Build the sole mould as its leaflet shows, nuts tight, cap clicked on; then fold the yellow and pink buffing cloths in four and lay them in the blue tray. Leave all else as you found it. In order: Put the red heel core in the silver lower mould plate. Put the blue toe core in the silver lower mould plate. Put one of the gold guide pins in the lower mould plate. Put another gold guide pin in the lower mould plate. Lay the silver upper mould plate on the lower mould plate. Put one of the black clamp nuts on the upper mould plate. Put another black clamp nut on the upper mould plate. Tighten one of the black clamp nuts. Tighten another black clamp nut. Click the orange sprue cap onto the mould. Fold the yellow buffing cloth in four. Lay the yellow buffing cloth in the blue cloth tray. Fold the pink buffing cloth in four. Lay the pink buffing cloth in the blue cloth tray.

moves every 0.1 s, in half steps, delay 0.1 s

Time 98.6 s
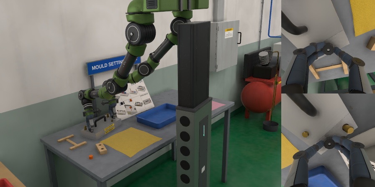C518 R439688724500600502483498599021t500482645i512519646m488521646e509597709 L405688671501600501517501401021t500522645i512483646m488484646e461604631

R500502500497646501500 L504502500497646501500
R502502501497646503500 L504502500499648502500
R502502501497646503500 L504502500499648502500
R502502501499646504500 L504502500499648502500
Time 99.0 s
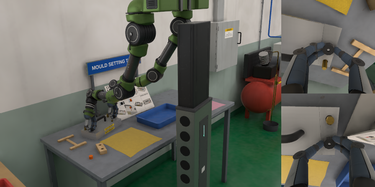C518 R438688724501600501561499579021t500482645i512519646m488520646e524608703 L405688671501600501439502421021t500522645i512483646m488484646e473612624

R504502501499644502500 L504502500499644504500
R504502501499630502500 L503502499500630504500
R504502501500610504500 L503502499500610504500
R503500499500572504500 L503502499501572503500
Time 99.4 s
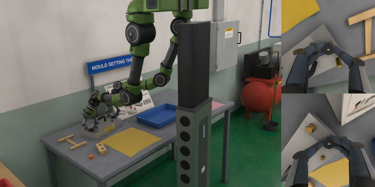C518 R438688725501600500599499516021t500481645i512518646m488520646e534613697 L405688671501600500401501484021t500522645i512483646m488484646e482616614

R503500499500538504500 L503502499501538503500
hold
hold
L503502499500502500500
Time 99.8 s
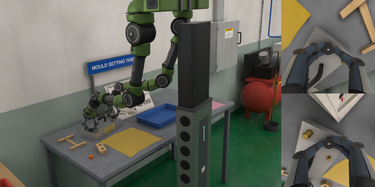C518 R438688725500600500600500500021t500481645i512518646m488520646e536614696 L405688671500600500400500500021t500522645i512483646m488484646e484617611

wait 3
Rt500506498i500496499m500496499 Lt500494498i500504498m500504498
R503500499500502500500t500501500i500499500m500499500 L503500499t500499500i500501500m500501500
Rt500498500i500502500m500501500 Lt500502500i500499500m500499500
Rt500497500i500503500m500503500 Lt500503500i500497500m500497500
Rt500497500i500504500m500504500 Lt500504500i500496500m500496500
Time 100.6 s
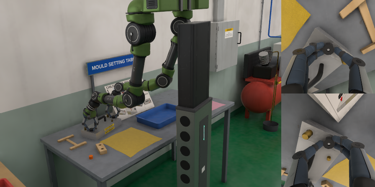C518 R438688725500600500600500499025t500478645i512520646m488521646e536614696 L405688671500600500400500501025t500524645i512481646m488483646e484617611

Rt500493500i500507500m500507500 Lt500506500i500492500m500490500
Rm500504500 Lm500491500
Ri500504501m500503500 Lt500501500
Li500497500
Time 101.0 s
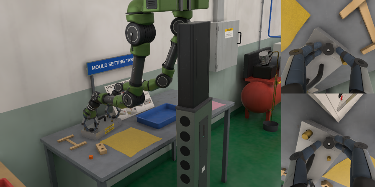C518 R438688725500600500600500499037t500472646i512526646m488527646e536614696 L405689671500600500400500501039t500530645i512474646m488474646e484617611

Ri500501501 Lt500499500
R501494498 L502494501
R501486498 L501486498
R503478497500484500500 L501478498500486500500
R506474496501456498500 L499472497500464500500
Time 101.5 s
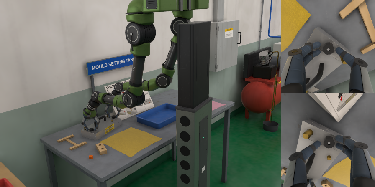C518 R438687725500600500600500501039t500471646i512527647m488527646e536614696 L405687671500600500400500499039t500529645i512472646m488472646e484617611

R506478496501420498500 L501474498500432500500
R503486497500386500500 L501482498500404500500
R501492498500364500500 L501492498500384500500
R500496500497354501500 L500496500500374500500
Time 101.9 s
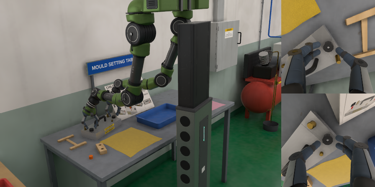C518 R439684724501600501585498553039t500471646i512527647m488527646e532612699 L405684671501600501411501454039t500529645i512472646m488472646e480615616

R498496499497350501500 L500498500497370501500
R501496498497348501500 L501498498498370499500
R501496496497346501500 L503496497498370499500
R503496497498348499500 L503496497498370499500
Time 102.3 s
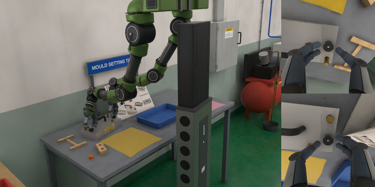C518 R439685725500600501515499599039t500471646i512527647m488527646e518604706 L405684671500600501466501406039t500529645i512472646m488472646e470610626

R504494495500348500500 L504496495507372503500
R506494496503348503500 L505498493522376511500
R508496497507348505500 L507498492532376517500
R509496495507348505500 L509498493534370518500
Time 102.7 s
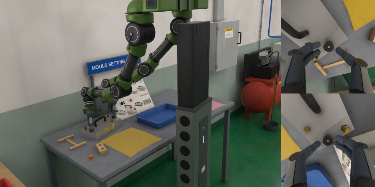C518 R439685725497600502434496575039t500471646i512527647m488527646e505594708 L405684671493599509536511407039t500529645i512472646m488472646e467609625

R508496497506348502500 L507498494527364507500
R505494498505348498500 L505498498516358491500
R502496501503348493500 L499498502503362475500
R501498503503348488500 L496498505490368461500
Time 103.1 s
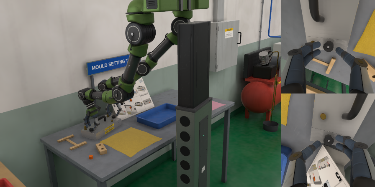C518 R439684724494600501400494498039t500471646i512527647m488527646e502593702 L406684670484598510590518462039t500529645i512472646m488472646e467610620

R501500503503348488500 L496498505488374461500
R502500501503348493500 L499496504494376472500
R504496500503348497500 L504496501499374487500
R507494498503348499500 L507496498500370494500
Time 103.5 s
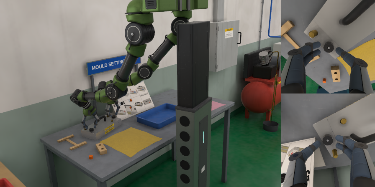C518 R438685725499600499437498423039t500471646i512527647m488527646e509601696 L405684671499600500595501531039t500529645i512472646m488472646e461608620

R509494499504348501500 L507494498501370498500
R506498500502348501500 L504496500503368499500
R502500501502356501500 L504498501502370501500
R499498502502372501500 L501500503502370501500
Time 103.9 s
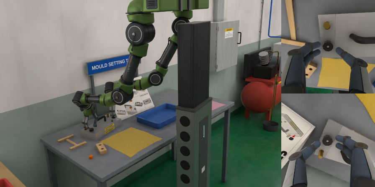C518 R439684724501600499517499402039t500471646i512527647m488527646e525610692 L405684671500600499548501588039t500529645i512472646m488472646e471613613

R499498504503406503500 L501500503500370500500
R501498503503444503500 L502498501500370500500
R504498501501476503500 L502496501502378501500
L502496501503392503500
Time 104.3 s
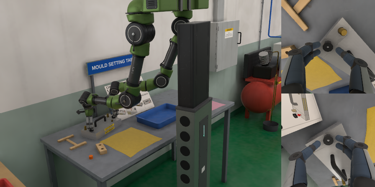C518 R439684725500600500556500417039t500471646i512527647m488527646e532613692 L405684671501600499477501597039t500529645i512472646m488472646e481617608

L502498501503418503500
L502498501501452503500
hold
hold
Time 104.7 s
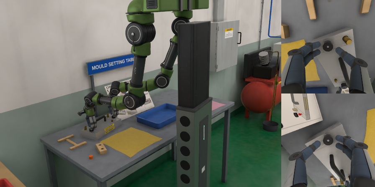C518 R439684725500600500556500417039t500471646i512527647m488527646e533613692 L405684671500600500444500583039t500529645i512472646m488472646e485618606

L502498501
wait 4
R503498499
hold
hold
R503510499t500508500i500491500m500492500 L503512499t500492500i500508500m500508500
R503522499t500512500i500487500m500489500 L503522499t500488500i500512500m500511500
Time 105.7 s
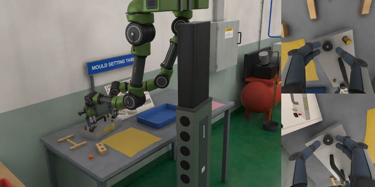C518 R439684725500600500556500417036t500473646i512526647m488526646e533613692 L405684671500600500444500583037t500527645i512473646m488474646e485618606

R503524499t500512500m500489500 L503524499t500488500i500512500m500511500
R502518501t500504499i500496499m500497500 L503518499t500496499i500503499m500503499
Rt500504498i500497498m500498499 Lt500496498i500504498m500503499
Lt500495498
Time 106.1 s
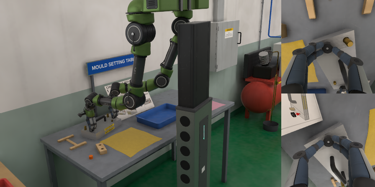C518 R439686725499600500556501417022t500480645i512518647m488519647e532613692 L405687671499600500444500583022t500520645i512480647m488480646e484617607

Lt500493498i500505499m500504499
R505510498498504499500 L503506499500504500500t500493498m500505499
R505510498498528499500 L503506499500526500500t500492498i500506499
R505510498498560499500t500504499i500495499m500495499 L504506500498554499500t500492497i500507498m500506498
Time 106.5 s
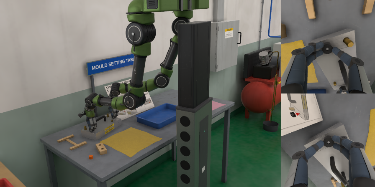C518 R439687725499600500555501417022t500480644i512519646m488520646e531613692 L405687671499600500445499583022t500519645i512480646m488481646e484617607

R505510498499598497500t500506499 L505506498499590497500
R505506498499626497500 L505506498499616497500t500491497i500509498m500507498
R505502498501644498500t500509497i500496499m500495498 L503506497501634498500t500490497i500509497m500508498
R505502498501650498500 L503504497503640499500t500489496i500510497
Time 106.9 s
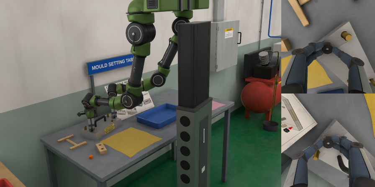C518 R439688725499600499504499400022t500479645i512517646m488519646e520608693 L405687671500600499491501600021t500519644i512481646m488481646e478616609

R505502498500652500500t500511496i500494498m500493497 L503504497503642499500
R505500498499654502500 L503504497501642498500t500487495i500510497m500509497
R507500498498654506500 L503504497501644498500
R508500497497652512500t500512496i500493498m500491498 L503504497501644498500t500485495i500512496m500510497
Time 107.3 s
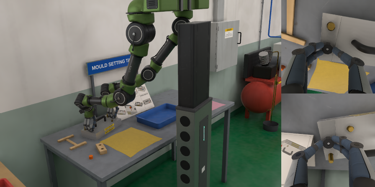C518 R439688725497600499427497432021t500480644i512517646m488519645e505597698 L405687671499600499565501576021t500519644i512481646m488482646e466611616

R508500497495652513500t500513495i500492497m500490497 L503504499499642497500
R506500496494654510500 L503504497498642499500t500484494i500512496m500511497
R505500498491656507500t500514496i500489497m500488496 L503504497502640507500
R503500497489656500500 L504504495503640514500t500482493i500514495m500512496
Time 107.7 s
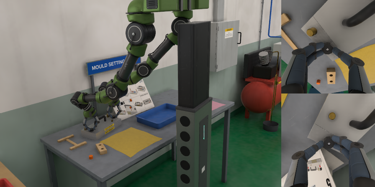C518 R440688724490599503401490511020t500481643i512518646m488520646e503594703 L406687671498600500600502506020t500519644i512481646m488482645e458605624

R501498498487654495500t500514496i500487496m500486495 L503504497503642514500
R501500498485654490500 L501504496499646508500t500481493i500515495m500514496
R500500500487652490500t500515494i500485494m500484494 L501502498490646498500
R502500501488652491500 L499502502484644491500t500480492i500517494m500515495
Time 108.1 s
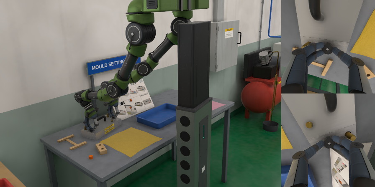C518 R439688724496600504446495584020t500482644i512518646m488520646e506595709 L406688670494600506573509432020t500519644i512481646m488482646e461606628

R502500501491652496500t500517493i500484494m500483494 L499502502483642493500t500479492m500516494
R504500500494654500500 L500502500489640496500
R504500500497654501500t500519492m500483494 L500502500494642500500t500477490i500518493m500516494
R505500498497654501500t500520491i500484494 L503504499497642501500
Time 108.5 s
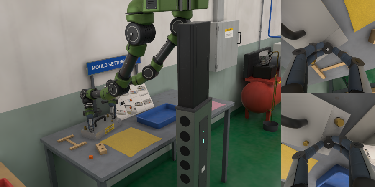C518 R439688724501600501528499596020t500481644i512517646m488519646e520606705 L405688671500600501502501400020t500519644i512482646m488483645e465607629

R505500498499654502500 L503504499499642502500t500475488i500519492m500517493
R507500498499650502500t500522490i500483493m500482493 L503504499499642502500
R505500498500636504500 L503504499499644502500t500474488i500520492m500518493
R505500498500614504500t500524489i500482493m500481492 L502502501499640504500
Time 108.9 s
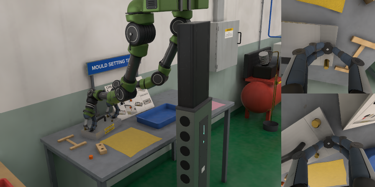C518 R439688725502600500591498541020t500481644i512517646m488518646e533613698 L405688671501600501430502429019t500519644i512482645m488483645e476613620

R506500496500576504500 L502502501499628504500t500473487i500521491m500519492
Rt500526488i500482493m500481492 L502502501499606504500
L503502499501572503500
Rt500527487i500480492m500480491 L503502499501538503500
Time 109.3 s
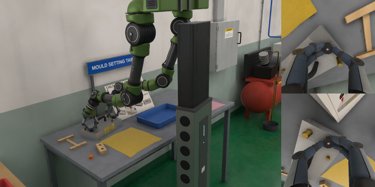C518 R439688725500600500600500500019t500481644i512517646m488518645e536614696 L405688671501600499401501490019t500519644i512482645m488483645e483616612

hold
hold
hold
hold
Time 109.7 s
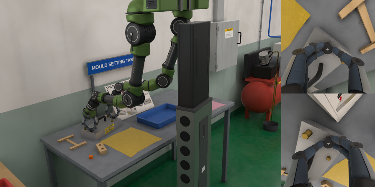C518 R439688725500600500600500499020t500480644i512517646m488518645e536614695 L405688671500600500400500501020t500519644i512482646m488483645e484617611

Rt500514495i500490497m500489497 Lt500486495i500511497m500510497
R504498495t500501500i500499500m500499500 Lt500499500i500501500m500501500
Rt500499500i500501500m500501500 Lt500501500i500499500m500499500
Rt500498500i500503500m500503500 L503502499t500502500i500498500m500498500
R503500497t500497500i500504500m500504500 Lt500503500i500497500m500497500
Rt500495500i500508500m500506500 Lt500505500i500494500m500493500
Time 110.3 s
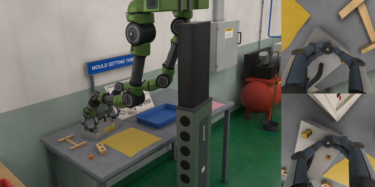C518 R439688724500600499600500499026t500477645i512520646m488520646e536614695 L405688671500600500400500501025t500522644i512479646m488480646e484617611

Rt500494500i500509500m500506500 Lt500507500i500493500m500493500
Rt500496500i500506500 L503498499t500505501m500494501
Rm500503501 Lm500497501
Rm500502501 Li500499501
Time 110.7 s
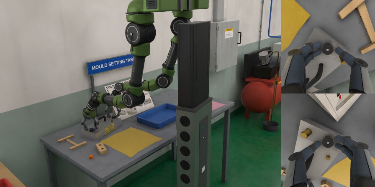C518 R439688724500600500600500499038t500472645i512528646m488526646e536614695 L405688671500600500400500501039t500529645i512473646m488473646e484617611

R502494501 L503494499
R503486499 L503486499
R503478499500484500500 L501480498500486500500
R503476499500458500500 L501476498500462500500
R503480499500422500500 L503478499500432500500
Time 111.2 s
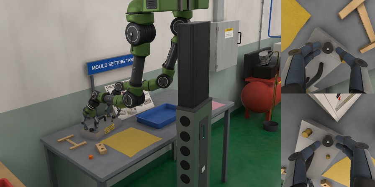C518 R439686724500600500600500504039t500472645i512528646m488527647e537614696 L405686671500600500400500497039t500529645i512472647m488473647e483617611

R501486498500388500500 L503486499500404500500
R501494498500364500500 L502494501500384500500
R498496499497352501500 L500496500498374499500
R498496499497348501500 L501498498498370499500
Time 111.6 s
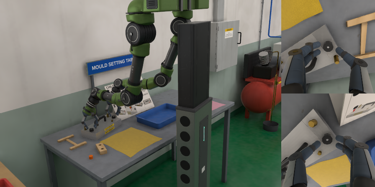C518 R440684724501600501572499569039t500471645i512528646m488527647e529611701 L405684671500600501421501438039t500529645i512472647m488473647e477614619

R499496497497348501500 L501498498498370499500
R501496496497348501500 L503498497498370499500
R503496497498348499500 L503496497498370499500
R506496496500348500500 L504496495507372503500
